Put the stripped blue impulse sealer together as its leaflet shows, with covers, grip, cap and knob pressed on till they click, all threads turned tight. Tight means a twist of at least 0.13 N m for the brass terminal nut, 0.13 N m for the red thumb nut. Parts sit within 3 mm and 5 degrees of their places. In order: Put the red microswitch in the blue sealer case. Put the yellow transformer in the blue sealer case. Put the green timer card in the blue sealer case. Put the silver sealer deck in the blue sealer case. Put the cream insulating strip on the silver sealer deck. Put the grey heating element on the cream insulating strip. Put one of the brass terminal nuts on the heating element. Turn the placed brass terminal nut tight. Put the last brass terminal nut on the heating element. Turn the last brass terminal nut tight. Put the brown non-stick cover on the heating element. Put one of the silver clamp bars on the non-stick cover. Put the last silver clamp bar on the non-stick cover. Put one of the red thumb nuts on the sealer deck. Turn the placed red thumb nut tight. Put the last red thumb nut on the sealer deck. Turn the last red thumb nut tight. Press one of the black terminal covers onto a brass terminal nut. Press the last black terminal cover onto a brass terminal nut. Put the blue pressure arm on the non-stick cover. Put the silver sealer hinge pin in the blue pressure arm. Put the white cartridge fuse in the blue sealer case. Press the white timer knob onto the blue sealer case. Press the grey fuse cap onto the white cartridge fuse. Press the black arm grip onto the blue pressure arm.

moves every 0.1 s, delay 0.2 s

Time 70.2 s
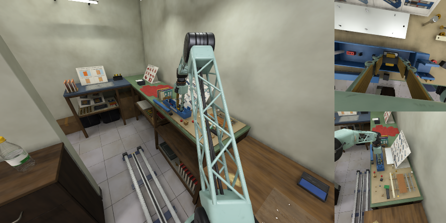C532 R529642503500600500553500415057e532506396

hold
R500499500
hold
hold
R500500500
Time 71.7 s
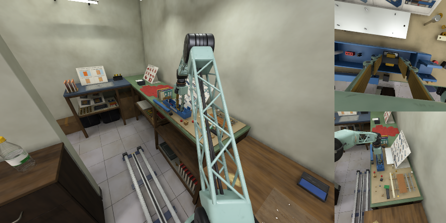C532 R530644503500600500553500415068e532507397

hold
hold
R500491500
R500481500
R500468499
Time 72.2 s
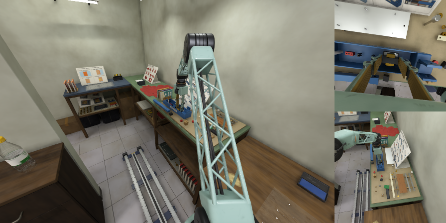C532 R530644503500600501553500415065e532507397

R501462497
R504459487
R508460476
R511466464
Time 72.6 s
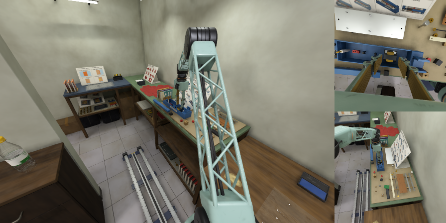C532 R530631502500600501553501415065e532502393

R513472457
R515479451
R516483450
R516487448
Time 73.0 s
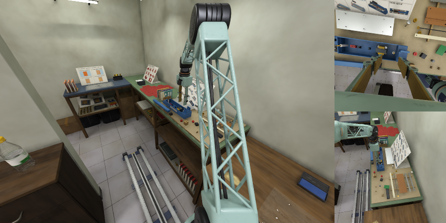C532 R534617487500600502553502415065e534487379

R516489447
R516492447
R516495447497500500500
R516499447
